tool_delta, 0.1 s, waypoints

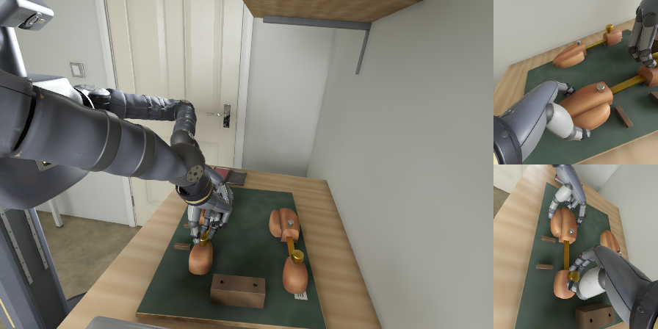R -72 380 431, -8 99 -15, 47 17 86, 18, tips 16 30 124, 23 61 125, 6 64 125, -10 43 56, -22 42 51. L -78 429 617, -1 94 -33, -100 0 3, 77, tips 15 -3 125, 24 -96 126, 6 -95 125, -10 -43 56, -22 -42 51. Base. Camera 461, 3 41 91, 100 -8 0

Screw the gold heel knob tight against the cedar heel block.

R501500500500500500485t502515495i499493498m500491496r500500500l500500500 L499500500500501501485t500484500i500505500m500511500r500500500l500500500 B500500500
